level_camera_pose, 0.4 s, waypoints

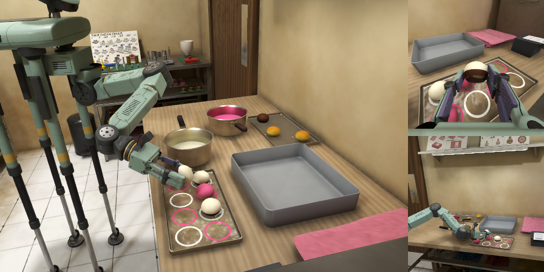R -87 464 720, 88 35 -31, -34 1 -94, 47. Base. Camera 556, -2 43 90, 100 5 0
R478616430588535469466501406047 B500500500

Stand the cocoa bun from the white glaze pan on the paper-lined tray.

R478617429588535468466500406046
